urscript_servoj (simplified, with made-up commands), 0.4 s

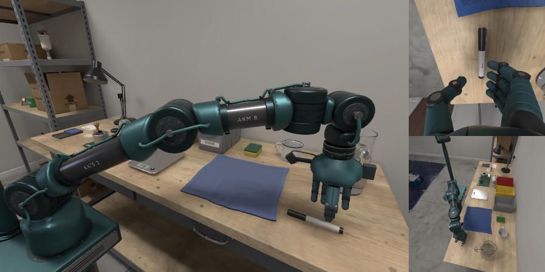R joints 64 58 32 1 85 -65, 363 -705 80, 3 -7 -100, 100 0 3, 40, tips 0 -31 144, 35 27 146, 12 27 146, -12 27 146, -35 27 146. Camera -130 -651 423, 79 50 -35, 53 -85 -2
servoj([1.1143, 1.0180, 0.5623, 0.0250, 1.4859, -1.1424])
rq_move(174)
set_thumb([0.000, -0.031, 0.144])
set_index([0.035, 0.027, 0.146])
set_middle([0.012, 0.027, 0.146])
set_ring([-0.012, 0.027, 0.146])
set_little([-0.035, 0.027, 0.146])

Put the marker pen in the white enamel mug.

servoj([1.1137, 1.1094, 0.4639, -0.0106, 1.4694, -1.0846])
rq_move(173)
set_thumb([0.000, -0.030, 0.145])
set_index([0.035, 0.028, 0.146])
set_middle([0.012, 0.028, 0.146])
set_ring([-0.012, 0.028, 0.146])
set_little([-0.035, 0.028, 0.146])
